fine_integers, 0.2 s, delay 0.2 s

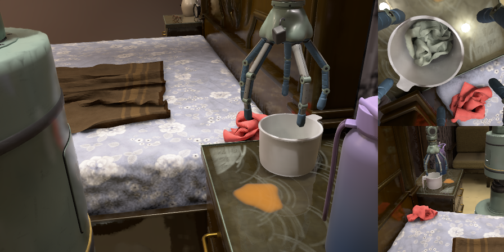R 566 121 217, 0 0 -100, 18 98 0, 154, tips 0 -83 191, 79 -26 191, 49 67 191, -49 67 191, -79 -26 191. Camera 133 -407 491, 35 83 -43, 91 -41 -4
56583,12109,21680,-2807,-31243,-65,15401,0,-8334,19129,7920,-2573,19122,4886,6725,19123,-4887,6726,19123,-7880,-2560,19123

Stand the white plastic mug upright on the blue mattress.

58487,10214,21380,-3012,-31261,-28,15426,0,-8342,19099,7959,-2526,19116,4947,6720,19117,-4946,6720,19118,-7894,-2537,19116
